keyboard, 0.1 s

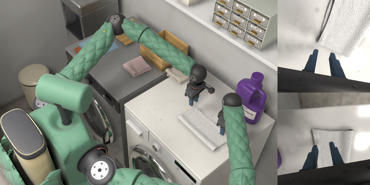R 391 1342 979, 0 100 0, -68 0 -73, 30. L 261 1343 1168, 0 100 1, -71 1 -71, 30. Base. Camera 2265, -2 73 68, 100 2 0

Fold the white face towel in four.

R> a15 r6 w15 q7 z4 L> a18 r3 w20 q4
